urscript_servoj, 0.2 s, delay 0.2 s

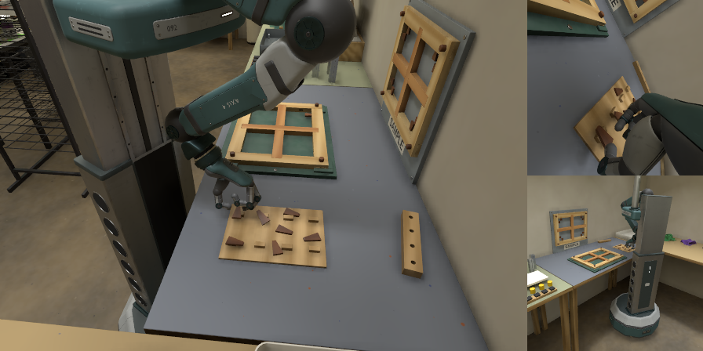R joints -9 105 131 -97 -28, 223 24 828, 16 -26 -95, 85 53 0, 13, tips 17 27 106, 17 67 108, 6 43 74. Torso joints 900. Base. Camera 586 -389 1366, -45 65 -62, 82 58 1
servoj([-0.1640, 1.8388, 2.2919, -1.6947, -0.4968])
rq_move(219)
set_thumb([0.017, 0.027, 0.106])
set_index([0.017, 0.067, 0.108])
set_middle([0.006, 0.043, 0.074])
set_torso([0.900])
set_base([0.000, 0.000, 0.0000])

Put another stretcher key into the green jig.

servoj([-0.1643, 1.8728, 2.2387, -1.6750, -0.4979])
set_thumb([0.017, 0.026, 0.106])
set_middle([0.006, 0.044, 0.075])
set_base([0.000, 0.000, -0.0006])
